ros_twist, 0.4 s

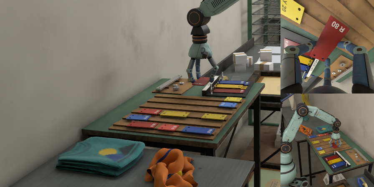R 454 -62 85, 0 0 -100, 100 3 0, 64, tips 0 -42 147, 33 20 146, -33 20 146. Base. Camera -177 1688 559, 45 -85 -27, -89 -45 -7

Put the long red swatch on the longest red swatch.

twist: {linear: {x: -0.072, y: -0.115, z: -0.002}, angular: {x: 0.01, y: -0.01, z: 2.13}}
gripper: {position: 0.049}
thumb: {thumb_x: 0.000, thumb_y: 0.000, thumb_z: 0.000}
index: {index_x: 0.000, index_y: 0.000, index_z: 0.000}
middle: {middle_x: 0.000, middle_y: 0.000, middle_z: 0.000}
cmd_vel: {linear: {x: 0.000, y: 0.000}, angular: {z: 0.000}}
